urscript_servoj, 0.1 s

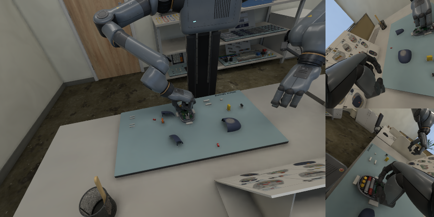R joints 45 73 -70 114 110 -42 -60, 442 -157 788, -3 8 -100, -1 100 8, 2, tips 17 32 108, 25 56 110, 6 45 63, -14 42 57. L joints 65 76 -84 117 67 -32 20, 559 159 876, 0 0 -100, -70 71 0, 4, tips 18 -32 108, 25 -61 109, 6 -43 74, -13 -40 67. Torso joints 639. Base. Camera 992 -180 1259, -77 -11 -63, -3 99 -14
servoj([0.7920, 1.2786, -1.2192, 1.9960, 1.9183, -0.7355, -1.0418]) # right
rq_move(250) # right
set_thumb([0.017, 0.032, 0.108]) # right
set_index([0.025, 0.056, 0.110]) # right
set_middle([0.006, 0.045, 0.063]) # right
set_ring([-0.014, 0.042, 0.057]) # right
servoj([1.1308, 1.3257, -1.4701, 2.0479, 1.1754, -0.5508, 0.3567]) # left
rq_move(245) # left
set_thumb([0.018, -0.032, 0.108]) # left
set_index([0.025, -0.061, 0.109]) # left
set_middle([0.006, -0.043, 0.074]) # left
set_ring([-0.013, -0.040, 0.067]) # left
set_torso([0.639])
set_base([0.000, 0.000, 0.0000])

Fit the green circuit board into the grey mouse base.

servoj([0.7891, 1.2747, -1.2203, 1.9914, 1.9163, -0.7336, -1.0443]) # right
rq_move(255) # right
set_thumb([0.018, 0.038, 0.105]) # right
set_index([0.025, 0.050, 0.107]) # right
set_ring([-0.013, 0.042, 0.056]) # right
rq_move(244) # left
set_thumb([0.017, -0.032, 0.108]) # left
set_index([0.026, -0.061, 0.109]) # left
set_middle([0.006, -0.043, 0.075]) # left
set_ring([-0.013, -0.041, 0.067]) # left
